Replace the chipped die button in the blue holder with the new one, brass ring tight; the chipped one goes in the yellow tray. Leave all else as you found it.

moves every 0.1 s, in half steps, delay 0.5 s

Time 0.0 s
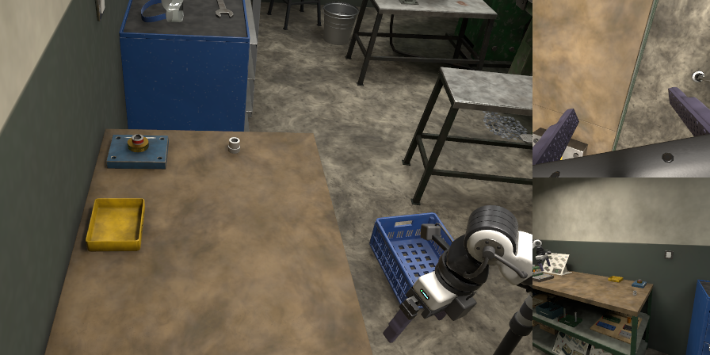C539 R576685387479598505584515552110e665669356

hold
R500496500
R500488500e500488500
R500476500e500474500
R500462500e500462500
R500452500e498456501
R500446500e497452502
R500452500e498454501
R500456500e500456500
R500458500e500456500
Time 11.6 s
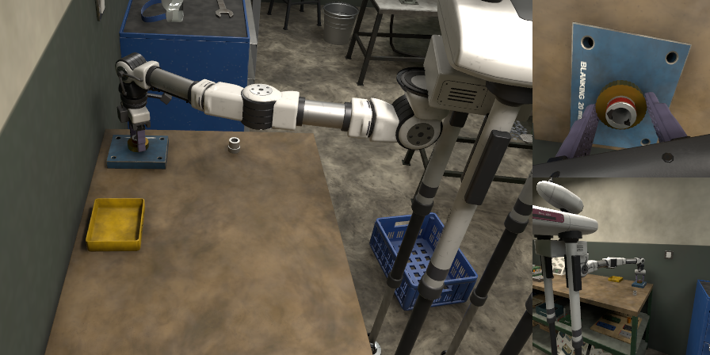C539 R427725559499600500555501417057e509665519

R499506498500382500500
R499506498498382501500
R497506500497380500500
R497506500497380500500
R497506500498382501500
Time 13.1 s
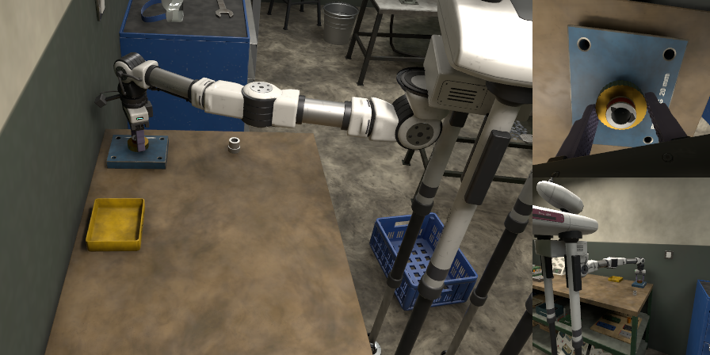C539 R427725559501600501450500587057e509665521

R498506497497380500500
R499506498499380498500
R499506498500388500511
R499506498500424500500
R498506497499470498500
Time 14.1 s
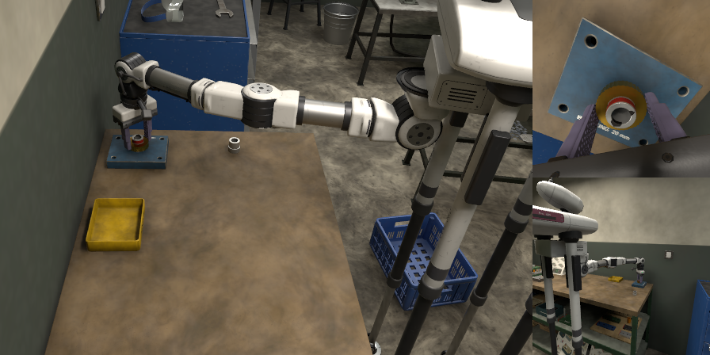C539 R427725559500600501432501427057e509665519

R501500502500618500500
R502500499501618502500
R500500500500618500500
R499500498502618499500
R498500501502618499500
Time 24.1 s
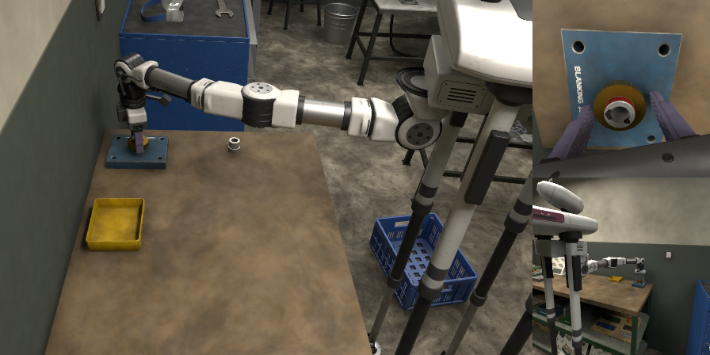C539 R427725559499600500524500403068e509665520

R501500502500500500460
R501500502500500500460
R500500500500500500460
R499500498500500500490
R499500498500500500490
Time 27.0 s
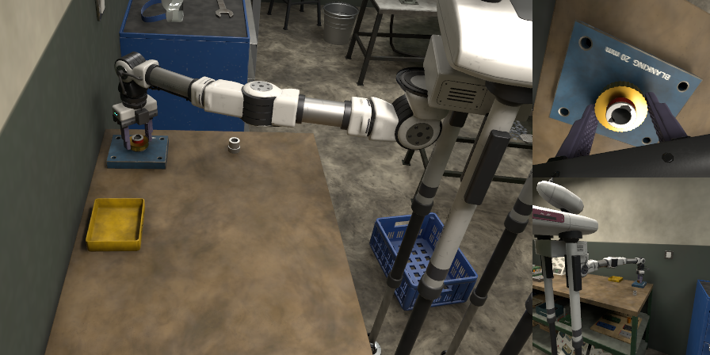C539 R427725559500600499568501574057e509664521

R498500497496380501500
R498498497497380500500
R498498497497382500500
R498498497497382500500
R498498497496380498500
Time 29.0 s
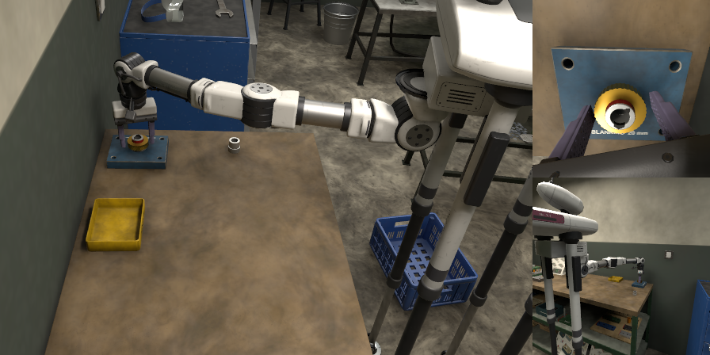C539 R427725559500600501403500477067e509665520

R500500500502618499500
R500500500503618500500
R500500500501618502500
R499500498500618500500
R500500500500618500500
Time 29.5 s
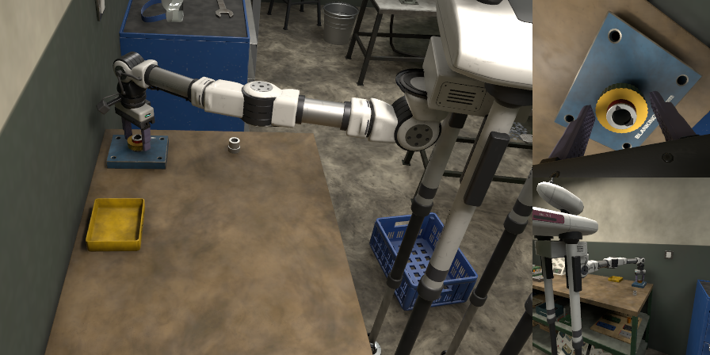C539 R427725559501600500432501573067e509665522

R500500500502618499500
R500500500502618499500
R500500500502616499500
R500500500502616499500
R500500500503618500500
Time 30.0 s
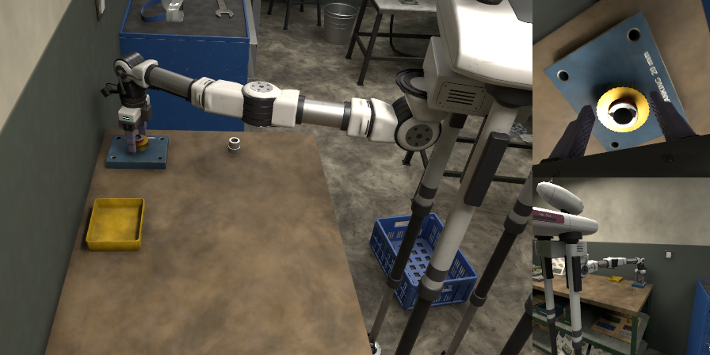C539 R427725558500600499529501596067e509665522

R500500500501618502500
R500500500500618500500
R498500501500618500500
R500500503502618499500
R500500500502618499500
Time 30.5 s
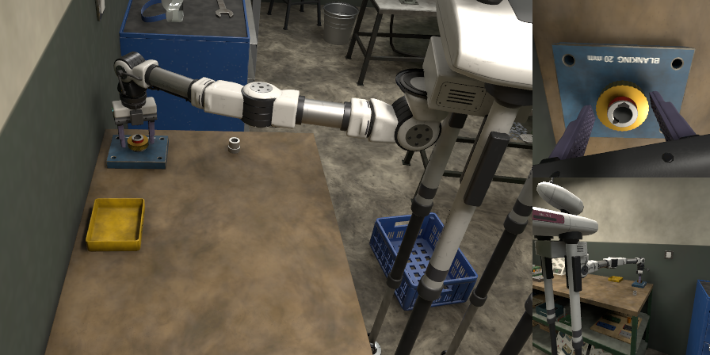C539 R427725559500600499597500524067e509665521

R500500500502618499500
R500500500500618500500
R500500500500618500500
R500500500500610500500
R500500500500570500500
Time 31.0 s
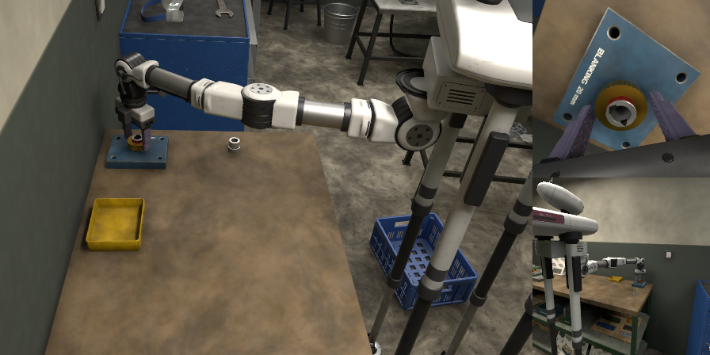C539 R427725559499600500569501428067e509665519

R500500500500528500500
hold
R500500500500500500460
R500500500500500500460
R500500500500500500460
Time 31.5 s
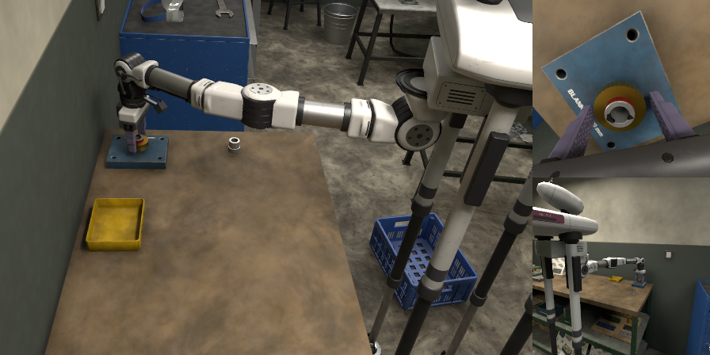C539 R427725559500600500476500403067e509665520

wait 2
R500500497500500500460
R500500497500500500490
R500500497500500500490
R500500497500500500490
hold
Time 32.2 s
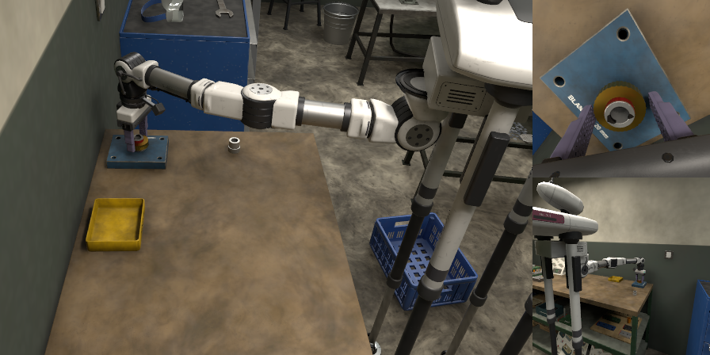C539 R427725559500600501471500404059e509665520

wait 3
R500500497500452500500
R500500497500406500500
R500500497500384500500
R500500497497382500500
R500500497497382500500
R499500498497382500500
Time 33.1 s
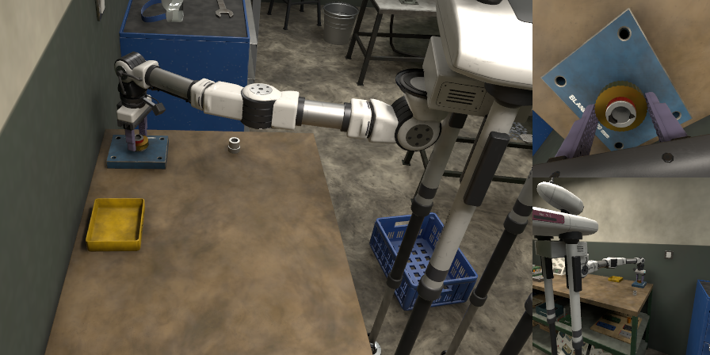C539 R427725559499600501473501404058e509665519

R499500498497382500500
R499500498497382500500
R499500498497382500500
R499500498499382498500
R499500498499382498500
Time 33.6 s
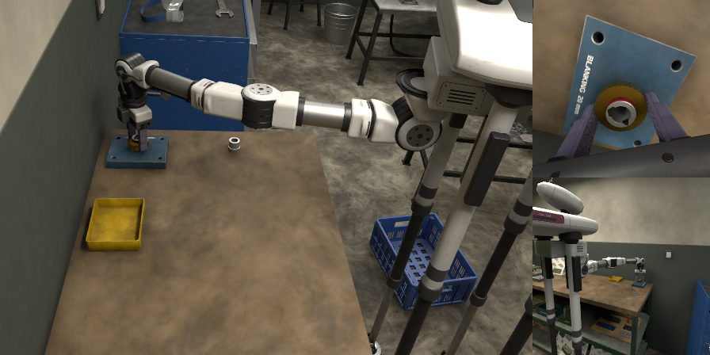C539 R427725559499600501567501426058e509665519

R497500500499382498500
R497500500499382498500
R497500500500382500500
R497500500498382501500
R496500498498380501500
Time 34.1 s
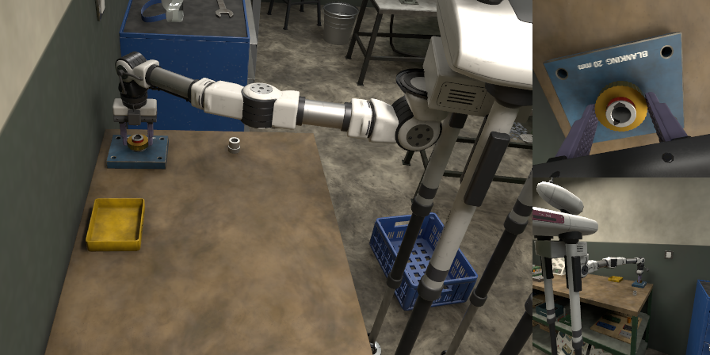C539 R427725559499600500598501521058e509665519

R496500498498380501500
R496500498498382501500
R496500498497382502500
R496500498496382501500
R498500497496382501500
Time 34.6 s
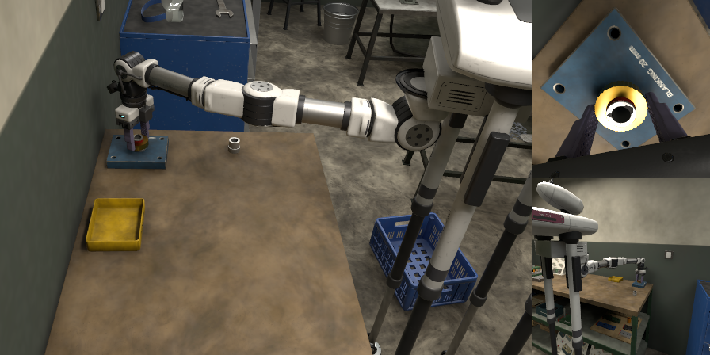C539 R427724559501600500532500595058e509665522

R498500497496382501500
R498500497497382500500
R498500497497382500500
R498500497496382498500
R498500497498382497500
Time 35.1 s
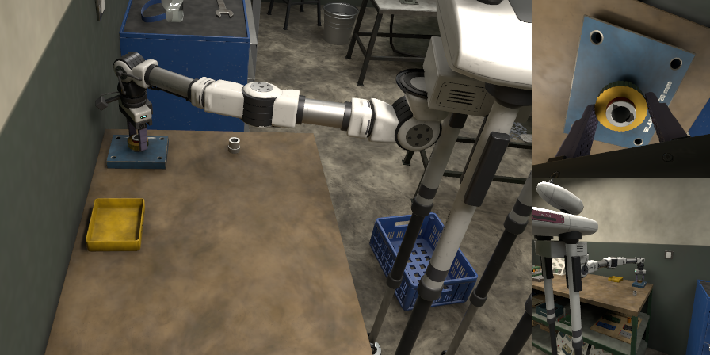C539 R427724559501600501434500575058e509665521

R498500497499382498500
R499500496500388500510
R499500496500424500500
R499500496499472498500
R499500498499532498500
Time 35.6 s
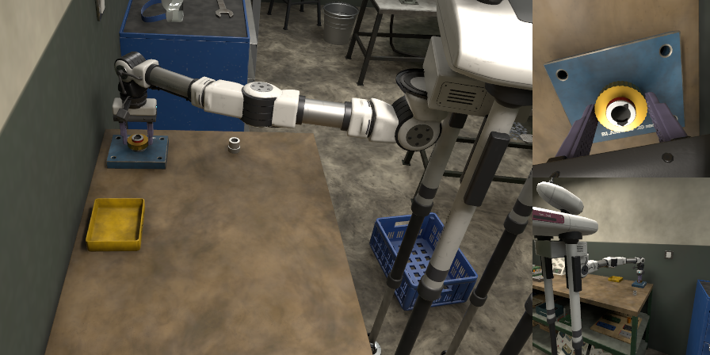C539 R427724559500600501402500482058e509664520

R502500503502580499500
R501500502502604499500
R502500499500610500500
R500500500500610500500
R499500498503610500500
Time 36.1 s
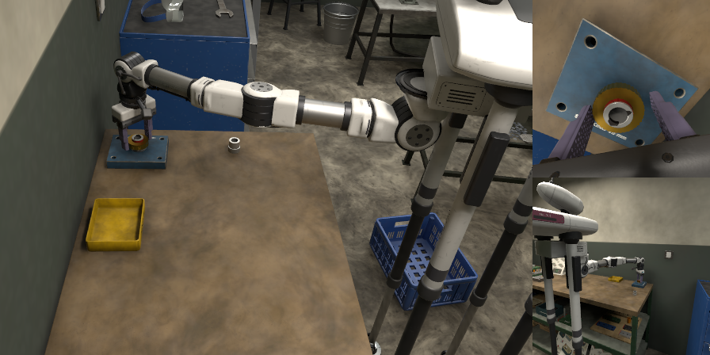C539 R427724558500600501431500428068e509664519

R500500500502610499500
R500500500500610500500
R498498501500610500500
R500498500503610500500
R500500500503608500500
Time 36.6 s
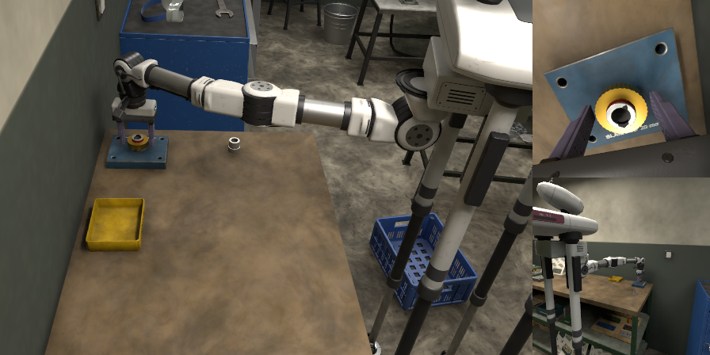C539 R427724559501600500401501511068e509664521

R500500500500608500500
R500500500500610500500
R500500500500604500500
R499500498502566499500
R500500500500526500500
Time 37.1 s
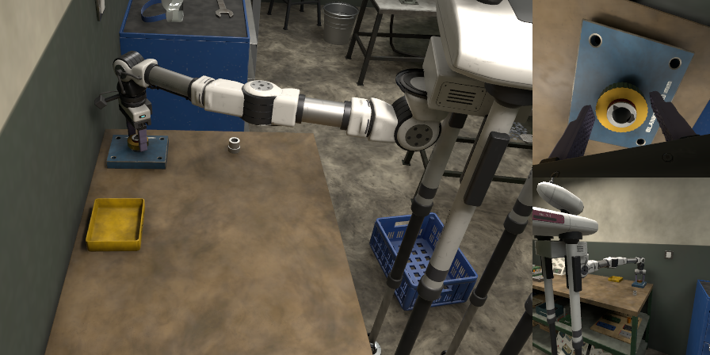C539 R427724559501600500454500589068e509664522

hold
R500500500500500500460
R500500500500500500460
R500500500500500500460
R500500500
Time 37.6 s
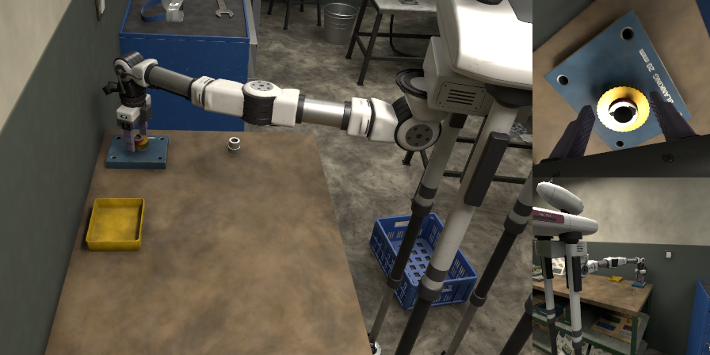C539 R427724558501600499529500596068e509664522

R500500500500498500460
R499500498500498500490
R499500498500500500490
R499500498500500500490
hold
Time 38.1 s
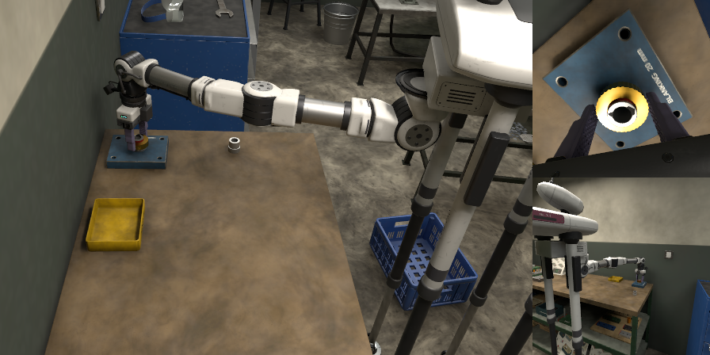C539 R427724559500600499530501595057e509664521

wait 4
R499500498500458500500
R499500498500416500500
R499500498500394500500
R499500498498392501500
R499500498498390501500
R499500498498392501500
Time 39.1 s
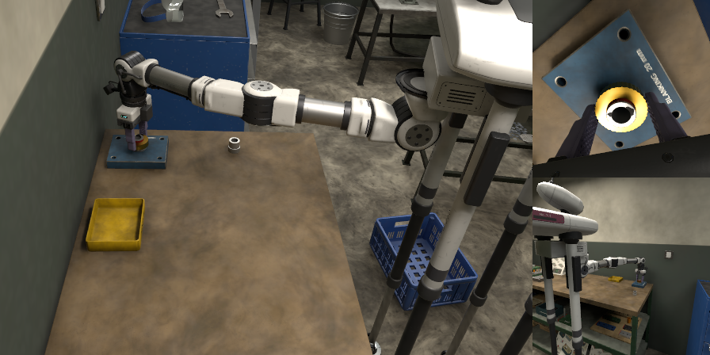C539 R427724559501600499529501596057e509665522

R499500498497392500500
R499500498497392500500
R499500498497392500500
R499500498497394500500
R499500498497394500500
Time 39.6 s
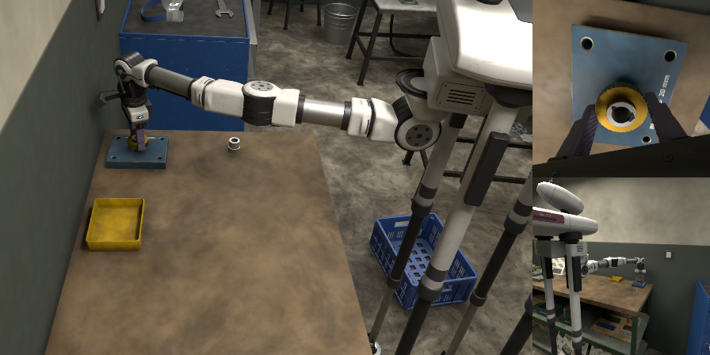C539 R427724559501600500448500585057e509664521

R499500498499392498500
R499500498499392498500
R499498498500400500500
R499494498498434501500
R499490498
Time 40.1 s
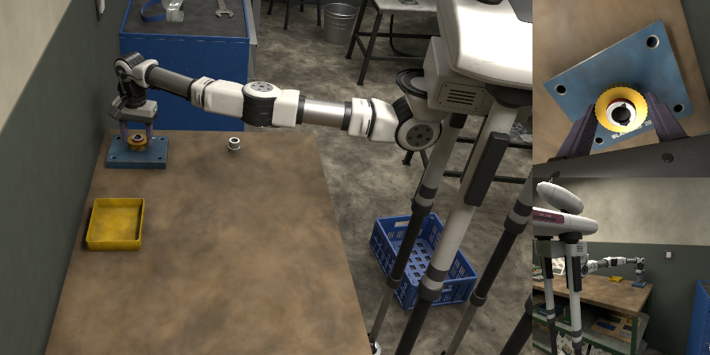C539 R427724559500600501400500507057e509664520

hold
hold
hold
R500486500
R500472500
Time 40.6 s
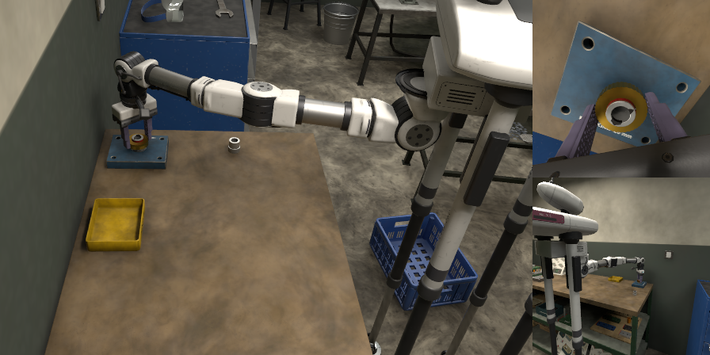C539 R427724559500600501428501430057e509664519

R500460500
R504458499500504500500e498488494
R524466495500526500500
R547478486502552499500
R566488477502572499500
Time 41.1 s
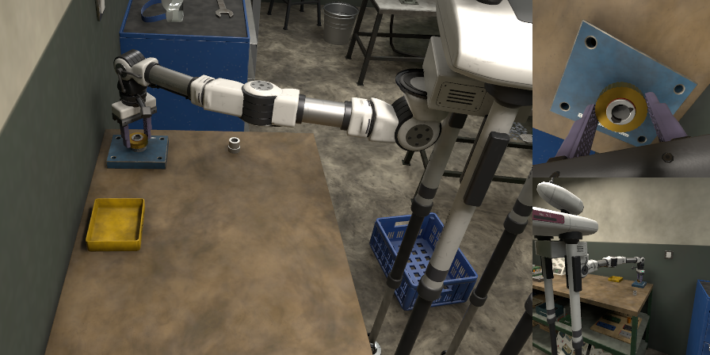C539 R427722559500600500430500429057e509663520

R577496476502584499500
R585502476502590499500
R586504477502592499500
R585504476500594497500
R585508476499594498500
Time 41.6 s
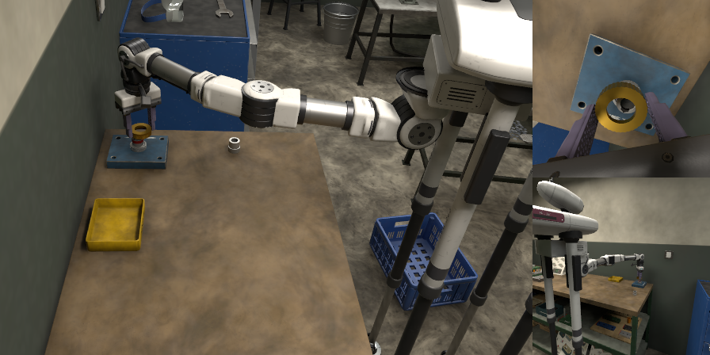C539 R431714557500600500418500443057e509660510

R580524476499586498500
R570544479500574497500
R547558486500550497500
R521564494
R504558499500506500500
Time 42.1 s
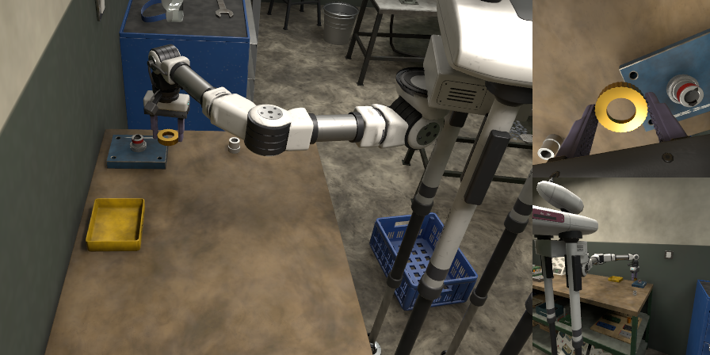C539 R452714551500600501401500517057e514659484

R501546502
R501532502
R500526500500500500515
R500516500
hold
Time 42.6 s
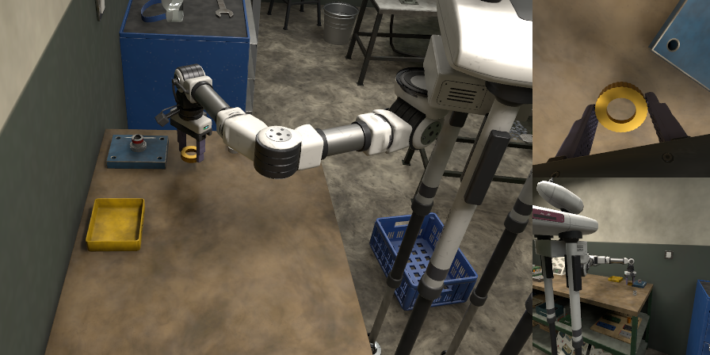C539 R466725547501600500423501564057e519665473

hold
hold
hold
hold
hold
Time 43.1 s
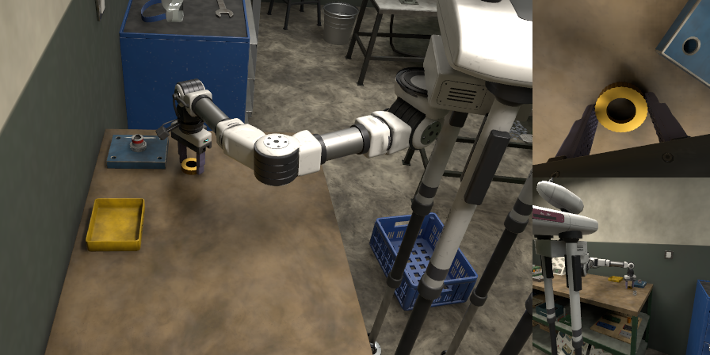C539 R466734547501600500424501565057e518669473

hold
hold
hold
R500500497
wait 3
R497462502503512510500
R492422503504526522500
R487400503503538530500
R478408504503542533496e518460471
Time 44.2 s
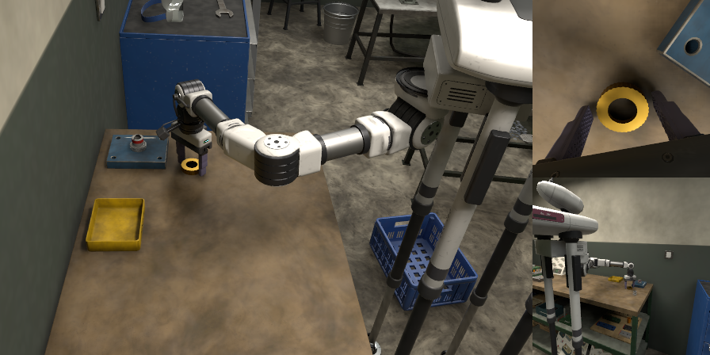C539 R466734546501600500424501565072e519669473

R460430510501544537500e514472479
R447454516498546540493e507488490
R435476520494546542500e500496500
R430488521492544542497
R426494522487542543500
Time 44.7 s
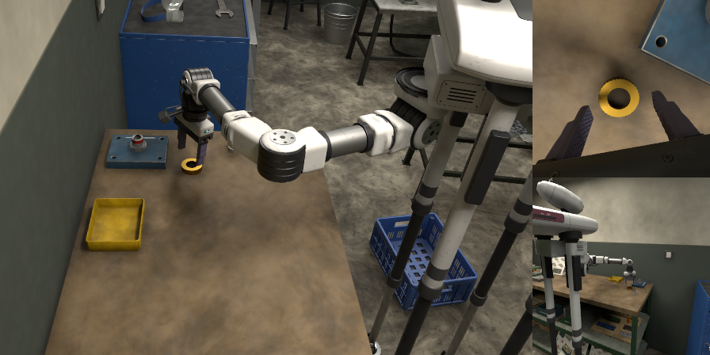C539 R465721547488599503436490576072e521662469

R426496522486540544496
R426496522482538546500
R427496520480538546500
R430494521478534544500
R438494517480528540500
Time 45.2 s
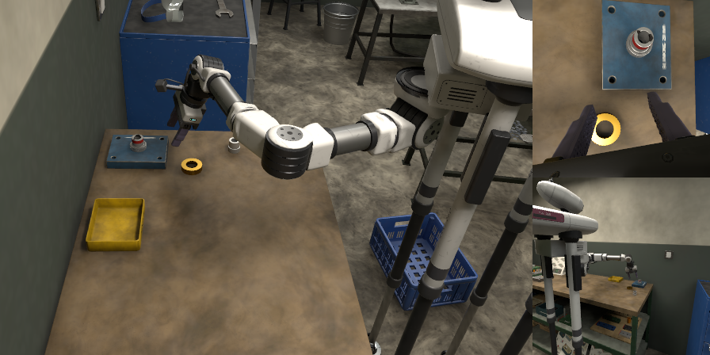C539 R451710551457590511477478595062e522658466

R463498511489518526500
R486500505496506511497
hold
R501500502500500500500
hold
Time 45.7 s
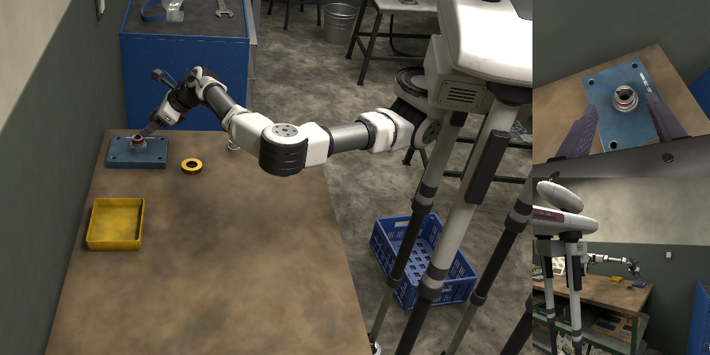C539 R433708557431570517517493598058e521659469

hold
hold
R494526502
R490552503
R490560503
